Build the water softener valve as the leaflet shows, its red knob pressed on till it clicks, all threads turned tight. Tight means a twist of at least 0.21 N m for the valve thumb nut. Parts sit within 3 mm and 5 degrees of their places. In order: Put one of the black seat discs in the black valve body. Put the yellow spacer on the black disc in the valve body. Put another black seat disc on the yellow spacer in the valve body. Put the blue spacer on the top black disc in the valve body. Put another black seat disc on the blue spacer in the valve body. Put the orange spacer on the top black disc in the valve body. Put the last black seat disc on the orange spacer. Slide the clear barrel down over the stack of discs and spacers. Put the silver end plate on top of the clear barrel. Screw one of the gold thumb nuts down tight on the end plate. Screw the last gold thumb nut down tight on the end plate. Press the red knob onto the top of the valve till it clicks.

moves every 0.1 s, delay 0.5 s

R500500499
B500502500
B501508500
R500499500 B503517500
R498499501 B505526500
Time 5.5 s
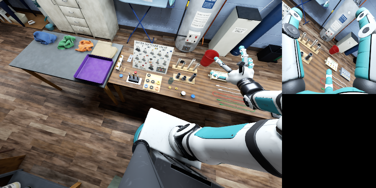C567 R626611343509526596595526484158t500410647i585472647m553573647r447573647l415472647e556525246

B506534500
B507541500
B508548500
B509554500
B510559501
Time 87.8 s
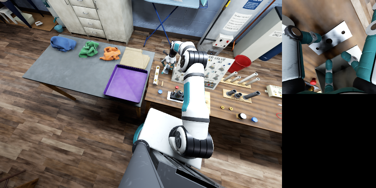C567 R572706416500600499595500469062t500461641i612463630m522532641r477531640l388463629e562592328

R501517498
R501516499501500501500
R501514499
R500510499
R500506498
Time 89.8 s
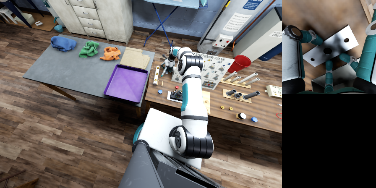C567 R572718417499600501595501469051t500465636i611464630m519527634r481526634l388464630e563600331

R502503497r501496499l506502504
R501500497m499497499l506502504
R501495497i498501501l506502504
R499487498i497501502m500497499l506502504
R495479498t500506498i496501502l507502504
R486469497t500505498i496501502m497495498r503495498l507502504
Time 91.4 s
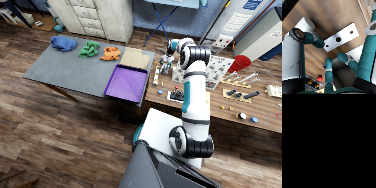C567 R563699413500600500596500471034t500473632i612463630m514520633r486519633l389463630e558583326

Rt500504500m497496500r503496500
Rt500505500m497496500r503496500
Rt500505500m497496500r503496500
Rt500505500m497496500r503496500
Rt500505500m497496499r503496499
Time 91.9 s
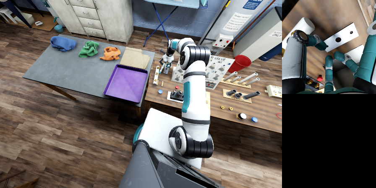C567 R563699413500600500596500471021t500479632i613463629m510514633r490513633l387463629e558583326

Rt500505500m496495499r504495500
Rt500505500m496495500r504495501
Rt500505500m495495501r505496501
R503498499t500497500m501504498r498505498
R508497501500501500500t500492500m503508497r496509497
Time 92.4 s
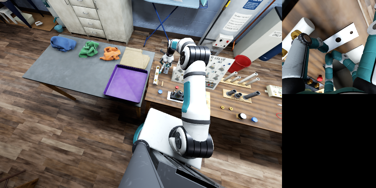C567 R563699413500600500596500471007t500486632i613463629m507509633r493508633l387463629e558583326

R513501503t500489500m505511497r494512497
R518511504500502500500t500488500m507511499r493512499
R518517504t500489500m507511500r493511500
R512515503500501500500t500488500m508510501r493510501
R505510501t500489503m507510503r493510503
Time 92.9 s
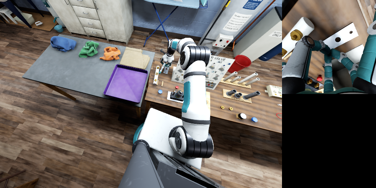C567 R564699414500600500595500470006t500488632i613463629m507508633r493508633l387463629e559583326

R502504499t500488507m507510507r493510507
Rt500491508m506508508r494508508
hold
Rt500498502
hold
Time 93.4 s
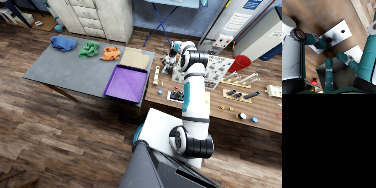C567 R571706416500600500595500468042t500470633i613463629m517523633r483523633l387463629e562591328

R500502498
R500508498500500499500
R500514499
R500516499
R501516499501501500500
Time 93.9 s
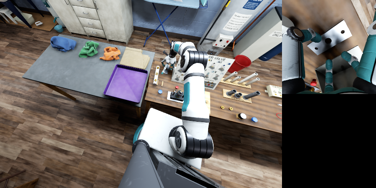C567 R571706416500600500595500468061t500461641i613463629m523531641r477532641l387463629e562591328

R501513499
R501508499
R500503498
hold
hold
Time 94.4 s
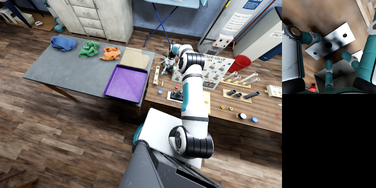C567 R571714416501600500595499468062t500461641i613463629m523531641r477532641l387463629e562597330

R501502499t500501498m499499498r500499498
R501504499t500505494m497496494r502496494
R501505498r503496494
R500506498t500504496m497496494r503496494
R500504499m497496496r503496496
R501504498t500501502m499499500r501499500
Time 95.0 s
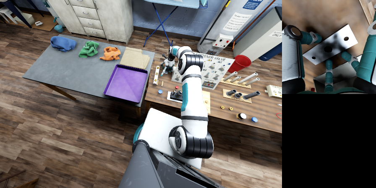C567 R571716416501600500594500467061t500461640i613463629m523531641r477532641l387463629e562598330

Rt500500504i497501503m499498501r501498501l502501502
Rt500502504i494502505r501498501l506502505
Rm499498500l507503506
R502505498t500505498i494502505m498496496r502496496l506502505
Ri494502505l506502505
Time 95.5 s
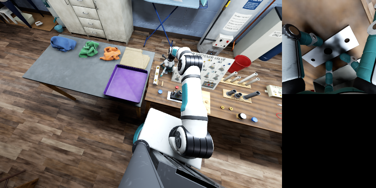C567 R571718417500600501595500467051t500466634i613463629m519527634r481527633l387463629e562600330

Ri494502505l506502505
Ri494502504r501497498l506502505
Ri494502504m499496499
Ri494502504
Ri493502504m500497499r500497499
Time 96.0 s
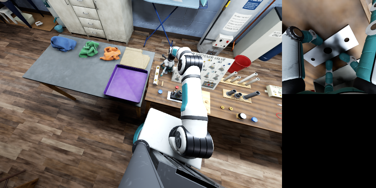C567 R571718417500600501595501467049t500466635i606465635m519526634r481526634l394466635e563600331

R502503497
R502500497
R502496497
R502492497
R500489497t500506498i494502503m500496499
R497484495
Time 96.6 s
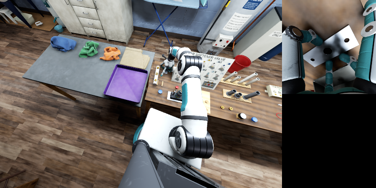C567 R571718417499600500594501467049t500466635i598468641m518526633r481526633l396466637e562601331

R493478492t500506497i496502502m501496499r499496499
R487469485
R481463477t500501498i497501501m496497498r504497498
R478460472500498500500t500500499
R483467475t500498500i523493485m497499501r503500501l487496489
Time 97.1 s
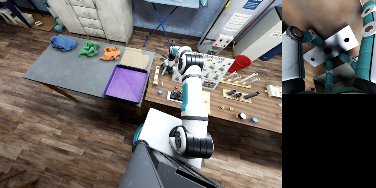C567 R571715415500600500594500467049t500466636i593469643m519526633r481526633l400467640e562595329

R492483487499499500500t500501500i524492484m497498501r502498501
Rt500505500m498497501
Rm497496500r502496500
Rt500505500m497496500r503496500
Rt500504500m497496500
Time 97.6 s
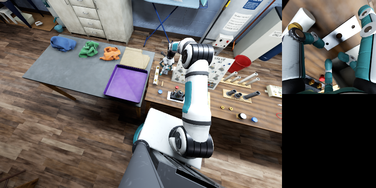C567 R562697406501600501595500469039t500471632i589471645m516521631r484522631l400468640e557572321

Rt500504500m497496500r503497500
Rt500504500m497496500r503496500
Rt500504500m497496500
Rt500504500m497496500r503496500
Rt500504500m497496500r503496500
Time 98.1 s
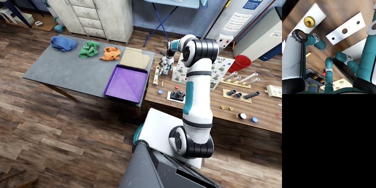C567 R561695404501600500595499469029t500476632i613463629m513517633r486518632l390464632e557572321

Rt500504500m497496500r503496500
Rt500504500m497496500r503496500
Rt500505500m497496499r503496500
Rt500505500m497495499r503496500
Rt500505500m496495501r503496500
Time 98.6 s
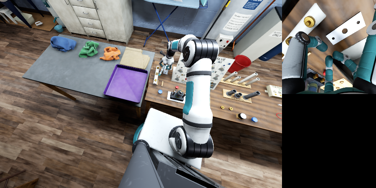C567 R561695404501600500595499469017t500482632i613463629m509512633r490514632l389464631e557572321

Rt500505500m495495502r504496500
R500498499t500499500m500503499r500501499l497499497
R499492501t500494500m503507497r498505498
R497485505t500490500m505510497r496508498
R493481514t500489500m506511499r495509499
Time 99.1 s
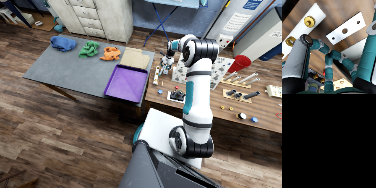C567 R561695404501600500595499469004t500489632i613463629m506506633r493508633l389464631e557572321

R492483523500499501500t500489500m507511500r494510500
R504503520t500489500m507510500r493510500
R519526512t500488500m508510500r493510500
R525536505t500488505m508510505r493510505
R523533502t500489508m508510509r493510509
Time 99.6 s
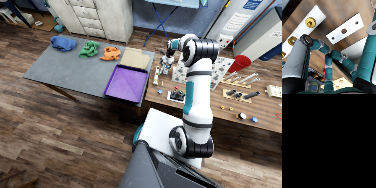C567 R560691406501600500595499469014t500484633i613463629m508511632r491512632l388464630e556572321

R517524500m505507508
R512515500
R506507500
hold
hold
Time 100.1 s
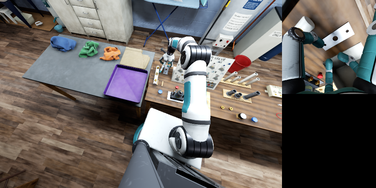C567 R566700414500600500595500470049t500467635i613463629m519526635r481526634l388464630e560586327

hold
Rt500499500
hold
R501503498
R501513498500500501500
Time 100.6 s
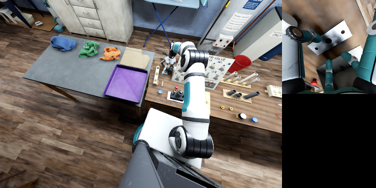C567 R570706414500600500595500470061t500462641i613463629m523531641r477532641l388464630e562589328

R501520499
R501521499501500501500
R500517499
R500511499
R500505499
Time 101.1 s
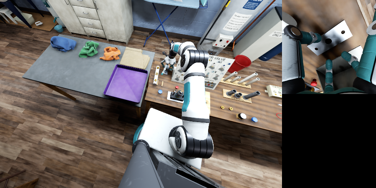C567 R570709414499600500595500470062t500461641i613463629m523531641r477532641l388464630e562591328

hold
hold
R500505498t500504496m499498496r502497496l499500499
R500507498t500507495m499498499r502498499
R500507498t500511496i497501503m495493497r506493497l501500501
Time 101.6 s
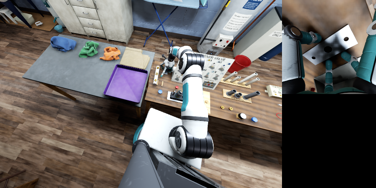C567 R570716415499600501595501470061t500461641i613463629m522531640r477531640l388464630e562597330

Rt500515493i494502505m492489495r508489495l504501503
R500506497t500514493m491488494r510488494l507502505
Ri494502505m493489495r508489495l507502506
Rt500512493i494502505m494489495r506489495l506502505
Ri494502505m496489495l506502504
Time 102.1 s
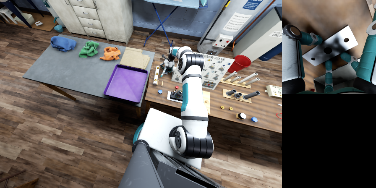C567 R570717415499600501595501470053t500467636i613463629m521529637r478528637l389464631e562598330

Rt500511494i494502504m497491496r503491496l506502504
Rt500509496i494502504m499493498r502492498
Rt500507497i494502504m501495499r499495499l506502504
Rt500505498i494502504m502496500r498496500
R499503498i494502504m503497500r497496500l506502504
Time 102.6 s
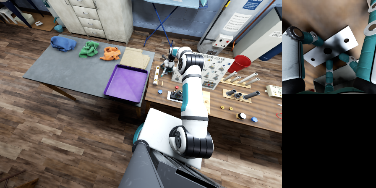C567 R570718415499600501595501470048t500468636i604466637m517527636r482527636l397466637e562598330

R500502498t500504498i494502504l507502504
R500500497m503497500r497497500
R500498497t500504498r497497500l507502504
R500497497m503498500r497497500l507502504
R500496498t500504497i497501501m501498498r499498498l507502504
R500495498t500503498i500500499r500498498l504501502
Ri500500499m499498498l502500501
R501497499t500503497i497501502r502497498l502501501
